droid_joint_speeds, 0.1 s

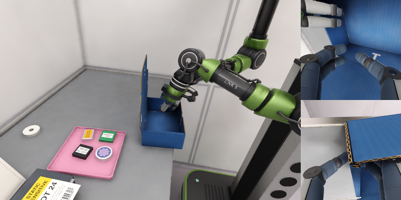R joints -41 -9 103 -41 -98 -51, 413 -57 37, 36 11 -92, -10 99 8, 6, tips 0 -9 143, 12 14 145, -12 13 146. L joints -22 -11 118 -14 -91 -68, 440 48 118, 29 -54 -79, 17 84 -51, 16, tips 0 17 145, 12 -16 146, -12 -16 146. Torso joints 752. Base. Camera 412 665 512, 11 -84 -53, -98 -17 6

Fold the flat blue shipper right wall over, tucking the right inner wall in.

[0.00, 0.00, 0.00, 0.00, 0.00, 0.00, 1.00, 0.000, 0.000, 0.000, 0.000, 0.000, 0.000, 0.000, 0.000, 0.000, -0.04, 0.29, -0.46, 0.62, 0.34, -0.22, 0.93, 0.000, -0.012, 0.000, 0.000, 0.011, 0.000, 0.000, 0.011, 0.000, 0.000, 0.000, 0.000, 0.00]
